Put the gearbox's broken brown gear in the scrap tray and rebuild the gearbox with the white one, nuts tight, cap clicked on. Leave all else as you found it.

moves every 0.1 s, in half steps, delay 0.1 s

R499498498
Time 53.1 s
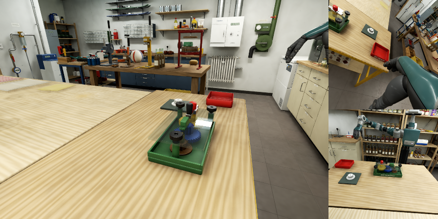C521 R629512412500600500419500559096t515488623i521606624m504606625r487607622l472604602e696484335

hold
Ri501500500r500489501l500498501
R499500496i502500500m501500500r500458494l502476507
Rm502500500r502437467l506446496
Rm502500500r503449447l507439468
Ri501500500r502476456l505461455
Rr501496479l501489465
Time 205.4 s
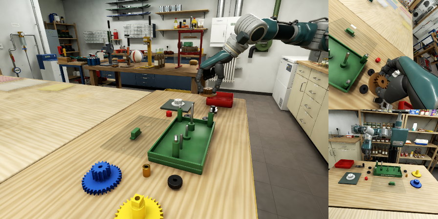C521 R540536406500600500408500539025t515528624i524569625m506565625r490542556l478542551e641491419

R556516592
R556516592
R556516592e545546475
R556520591e537542477
R554522591e530530481
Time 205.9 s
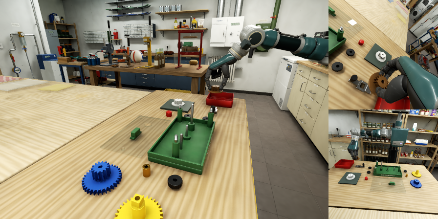C521 R555541432500600499408500539025t515528624i524569625m506565625r490542556l478542551e657506413

R553526589e524526483
R549524580
R541524568
R532526549t499515496i499493499m500492497r500501500
R522522534
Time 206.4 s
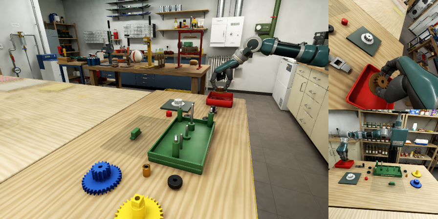C521 R568549455500600499408500539025t515528624i524569625m506565625r490542556l478542551e663512409

R511512516
hold
R501498496
hold
hold
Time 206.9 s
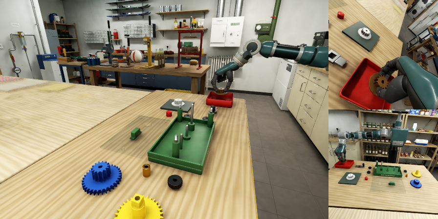C521 R570551458500600500408500539025t514528624i524569625m506565625r490543556l478542551e663512409

hold
R499514498
R497530497
R497538497
R499536498
R501528498
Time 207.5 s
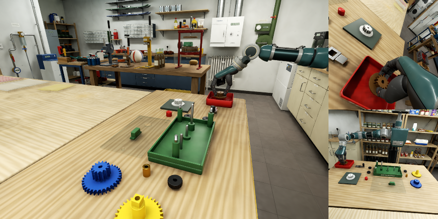C521 R570557458500600500408500539025t514528624i524569625m506565625r490543556l478542551e663512409

R501520496t501512497i499495499m500494498
Rt500504499i500498499m500498499
Rt500499500i500501500m500501500
R499496498t500499500i500501500m500501500
Rt500498500i500502500m500502500
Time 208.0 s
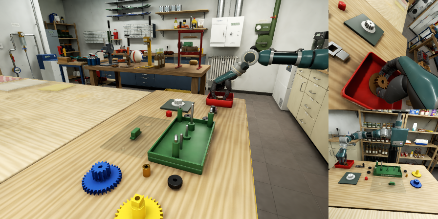C521 R570562458500600500408500539027t514526624i524570625m506566625r490543556l478542551e664511409

Rt500498500i500502500m500502500
Rt500494500i500506500m500507500r500499501l500499501
Rt501489500i500510500m500512500r500498504l500500503
Ri500507500r500499503l500499504
Rm501506500r500499507l501497504
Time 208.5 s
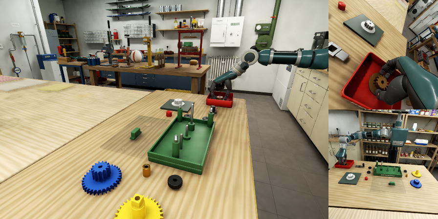C521 R570561458500600500408500539040t514520624i524576625m506574625r490542558l478541552e663511409

Rr500499505l501498504
R501488496r500499505l501499504
R498468494r500500502
R476458490r500500502
R439462483l500500501
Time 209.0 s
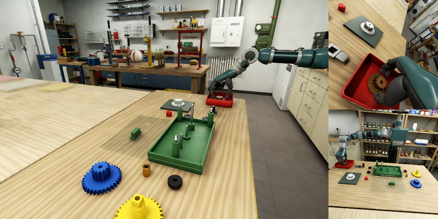C521 R570558458500600500408500539051t515514624i524580625m507580625r490540565l479539559e663511409

R415474478
R404484474
R404490474
R403492472
R406494474e418466525
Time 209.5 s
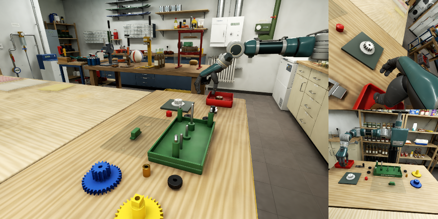C521 R548552453501600500408501539051t515514624i524580625m507580625r490540566l478539560e648498417

R406496474e414472517
R412498474e418476512
R423490477
R439494481
R453492486
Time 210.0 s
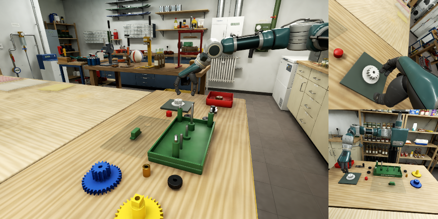C521 R523551447501600500408501539051t515514624i524580625m507580625r490540566l478539560e626490422

R470494489
R488496493
hold
hold
hold
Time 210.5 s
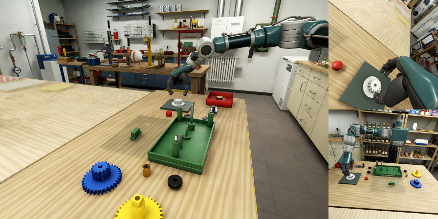C521 R515550445500600500408500539051t515514624i524580625m507580625r490540566l478539560e619489422

hold
R503520495
R505542495t500503500i500497500m500497500
R503546497t500505500i500495500m500495500
R501534498i500495500m500495500
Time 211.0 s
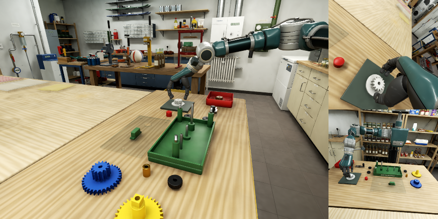C521 R516556445500600500408500539048t515515624i524578625m507578625r490540566l478539560e618490422

R501518496t500504500i500495500m500495500
Rt500504500i500495500m500495500
Rt500504500i500495500m500495500
Rt500504500i500495500m500495500
Rt500504500i500495500m500498500
